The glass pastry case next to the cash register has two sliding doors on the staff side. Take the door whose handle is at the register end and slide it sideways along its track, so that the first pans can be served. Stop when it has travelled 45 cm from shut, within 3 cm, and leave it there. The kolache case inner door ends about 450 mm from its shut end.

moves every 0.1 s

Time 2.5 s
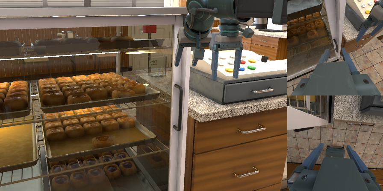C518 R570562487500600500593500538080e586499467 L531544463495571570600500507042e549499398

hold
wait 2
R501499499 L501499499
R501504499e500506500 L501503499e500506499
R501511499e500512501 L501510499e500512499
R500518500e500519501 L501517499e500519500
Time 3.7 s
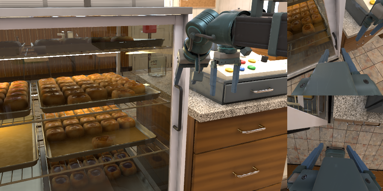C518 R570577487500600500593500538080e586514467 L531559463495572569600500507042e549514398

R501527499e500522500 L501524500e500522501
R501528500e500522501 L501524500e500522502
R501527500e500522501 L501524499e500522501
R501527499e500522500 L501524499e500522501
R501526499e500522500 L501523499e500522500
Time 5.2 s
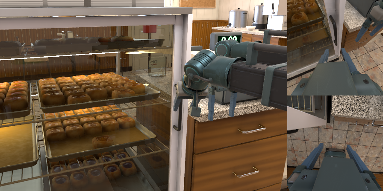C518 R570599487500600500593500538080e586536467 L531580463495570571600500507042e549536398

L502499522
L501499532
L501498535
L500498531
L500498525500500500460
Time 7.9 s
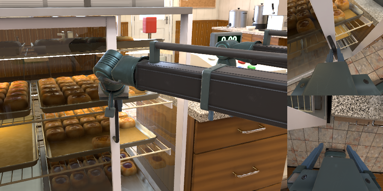C518 R570599487500600500593500538080e586536467 L474580461497571571600499505012e496536401

L443498475
L443498475
L443498475
L443498475
L446498477
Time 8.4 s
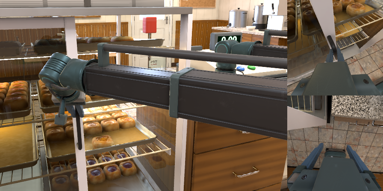C518 R570599487500600500593500538080e586536467 L446580450497571571600499505012e470536392

L451498479
L459498482
L467498486500498501530
L477498490
L485498493
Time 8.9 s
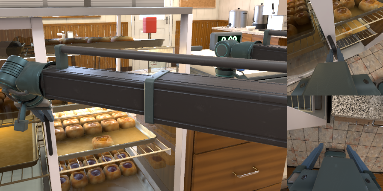C518 R570599487500600500593500538080e586536467 L428580442497571571600499505012e453536387

L492498496
R501498499
hold
L501497500
hold
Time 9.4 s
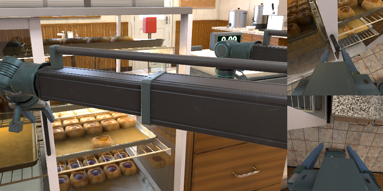C518 R570599487500600500593500538080e586536467 L425581442495571570600500507042e452536386

hold
hold
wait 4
L502497489
L503497477
L505497465
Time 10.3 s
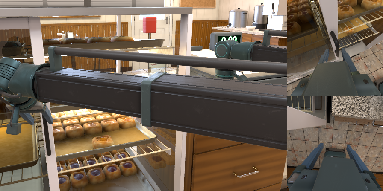C518 R570599487500600500593500538080e586536467 L425581437495571570600500507042e452536382

L506497460
L505497460
L504497465
L503498474
L503498484
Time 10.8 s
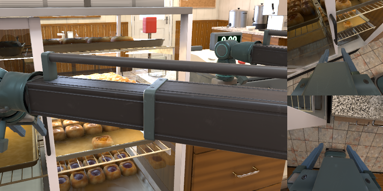C518 R570599487500600500593500538080e586536467 L427580418495571571600500507042e455536366

L502498493
hold
hold
hold
hold
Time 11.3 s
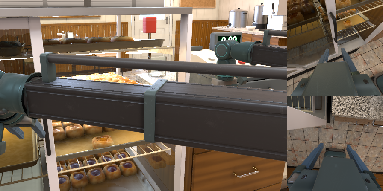C518 R570599487500600500593500538080e586536467 L427581417495571570600500507042e455536364

hold
hold
hold
hold
hold
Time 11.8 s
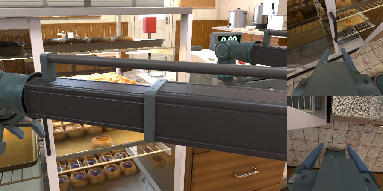C518 R570599487500600500593500538080e586536467 L427581417495571570600500507042e455536364

done
